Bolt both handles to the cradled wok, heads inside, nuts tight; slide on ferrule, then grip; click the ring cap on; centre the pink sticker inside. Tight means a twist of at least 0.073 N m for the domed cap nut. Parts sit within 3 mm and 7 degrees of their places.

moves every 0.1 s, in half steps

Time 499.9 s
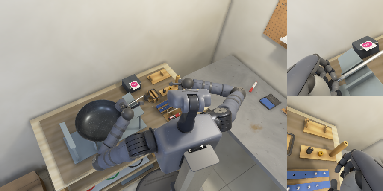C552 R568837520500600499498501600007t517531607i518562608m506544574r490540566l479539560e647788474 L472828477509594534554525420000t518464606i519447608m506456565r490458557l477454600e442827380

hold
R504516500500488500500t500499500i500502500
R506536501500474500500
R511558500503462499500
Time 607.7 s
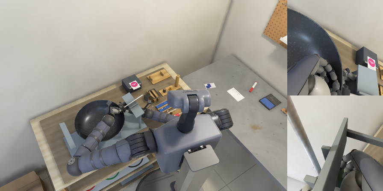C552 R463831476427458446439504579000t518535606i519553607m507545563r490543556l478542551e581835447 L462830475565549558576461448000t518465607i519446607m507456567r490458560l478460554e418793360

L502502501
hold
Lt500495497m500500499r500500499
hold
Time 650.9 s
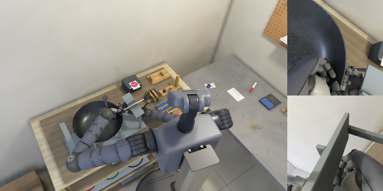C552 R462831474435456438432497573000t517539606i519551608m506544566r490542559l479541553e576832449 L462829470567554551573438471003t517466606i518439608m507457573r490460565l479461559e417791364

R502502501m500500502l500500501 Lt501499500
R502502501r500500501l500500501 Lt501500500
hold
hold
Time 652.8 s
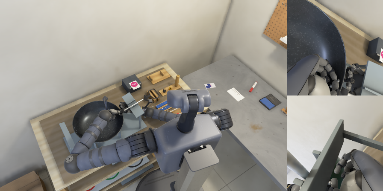C552 R466834476433459438432500573006t517531606i518562608m506544570r490540564l479538558e579832450 L462830468570554546571441462000t517462607i519446608m506457574r490460566l478461560e416788362

R540518509500502471500m500500502r500500502 L504502491505514502500t500499500
R545518507502502466500m500500502e587504517 L504502491505514504500t500496499
R547518508503504464500m500500502r500501501l500501501e585498521 L503502493505514504500t500496500
R546516510504504462500m500500502e582484533 L501502494504510502500t500499499i500503498
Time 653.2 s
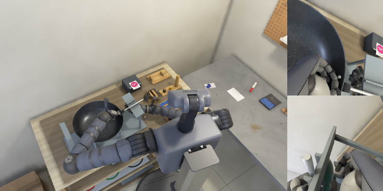C552 R476839478423479439436516575010t517529607i517565608m506544572r490540565l478539559e596833454 L463830466573554541568444453000t517460607i519447609m506457574r490460566l478461560e416785360

R545514512504502462500m500500502r500500501e576466550 L500502496502506501500t501499499i501504498m500499498r500500497l501500498
R550508520508502467500e573442568 L503502499t501498498m501500497l501500497
R557504530513502466500e570418582 L504502502500502500500m500500497r500500497
R562498537517500466500e566396587 L505502502t500498499m500500497r500500497l500500498
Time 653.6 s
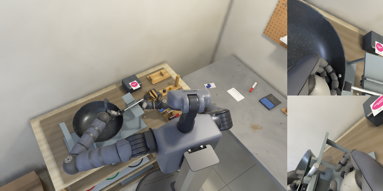C552 R487841483420504440443526578010t517529607i517565608m506544574r490540566l478539560e613821468 L463831466574554540567444451000t518460606i519449608m506457571r490460563l479461557e416785359

R568494539519498467500e557380583 L505502502r500499498l500499498
R573486542518498469500e550368573 L505502502m500499498r500499498
R576480541520494470500e544364559 L505502502
R563482515521480472500 L505502502m500500499
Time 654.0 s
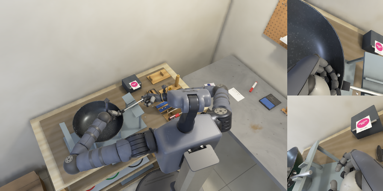C552 R503839492426531441447527580010t517529607i517565608m506544574r490540566l478539560e624794484 L464832467574554540567444451000t518460606i520449608m506456569r490459561l479460555e416786360

R547488488521464472500 L505502502
R543502478523458469500 L504502502i500502499
R549512483526460461500 L503502503500498500500t500498499i500501499
R561520497530468457500 L505500504
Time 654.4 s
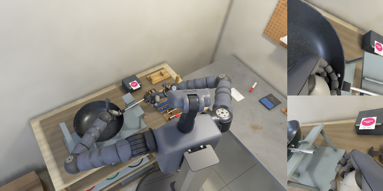C552 R515841488456558432433529568010t517529607i517565608m506544574r490540566l478539560e625776489 L465832467574554540568444452000t517460606i519449607m506456568r490459561l479460555e416788361

R571524512537478453500 L505500504t500499499
R582520528541490453500e473374507 L503500503502500501500
R583512540544500456500e461366498 L503500503
R578500542541508463500e472390490 L503500503500498500500
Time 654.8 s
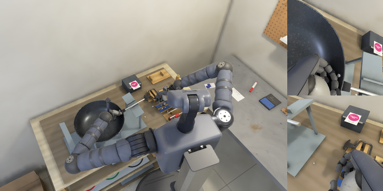C552 R534846495483586452439529574010t517529607i517565608m506544574r490540566l478539560e619750490 L466832468573554541568445451000t517461606i519449607m506456568r490459561l479460555e417789361

R570492540537512471500e513448486 L503500503
R567486541537516475500e559506485 L503498503
R574474549545522478500e583538481 L505498504
R576462554548524482500e586550475 L505498504502498501500
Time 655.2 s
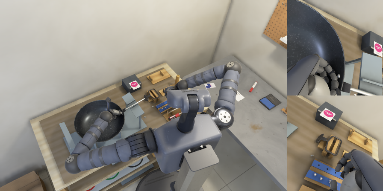C552 R550842506495598483455513588010t517529607i517565608m506544574r490540566l478539560e630747487 L466831469573554541568445452000t517461606i519449607m506456568r490459561l479460555e417790362

R562462543540522485500e567546478 L505500504
R542472528526516490500e538530484 L503500503
R519488515513508495500 L502500505t501495497i501504497
L502500505500498500500t502489494i502510494r500499499l500500499
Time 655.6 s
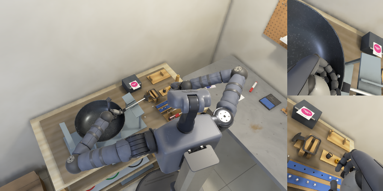C552 R558837513499600500465500594010t517529607i517565608m506544574r490540566l478539560e640753483 L466831469573554542569445452000t517460605i520449607m506456568r490459561l479460555e417791363

L504500506t502485491i503513491m500499498r500499498l500499498
Lm500500497r500500497
R501500498 L503500503i503513491m500500497r499499497l500499498
Lm500500497l500499498
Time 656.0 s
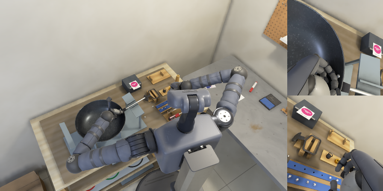C552 R558837512500600500465500594010t517529607i517565608m506544574r490540566l478539560e640753483 L467831470572554543569445453000t517460606i519450607m506456565r490458558l478459553e417792363

L500498500r500499498
L498498499m500499498l500500499
L495496498t502488493i502510493m500499498r500499498l500499498
L491494491t501493496i501506496m500499497r500499498
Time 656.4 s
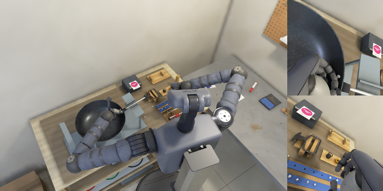C552 R558837512500600500465500594010t517529607i517565608m506544574r490540566l478539560e640753483 L466831470572554543569445453000t517460606i520450607m506455562r490457556l478458551e417791363

L492492483498504499500t501499499i501501499r500499498l500499498
L495492476496508498500t500500499i499500500m500500501r500499500l500501500
L497494472495512498500i499500500m500501504r500501503l501502502
L499496473495512498500m500501505r500501504l501502503
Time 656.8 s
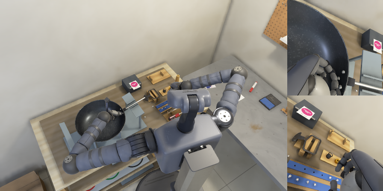C552 R558837512500600500465500594010t517529607i517565608m506544574r490540566l478539560e640753483 L465829464576554537565443450000t517461605i520449607m506455564r490457556l478459551e416785360

Lm500501504r500502504l501501503
L500500496m500501503l501501502
Ll501500502
Lr500500501l500500501
R500506500 Lm500500501l500500501
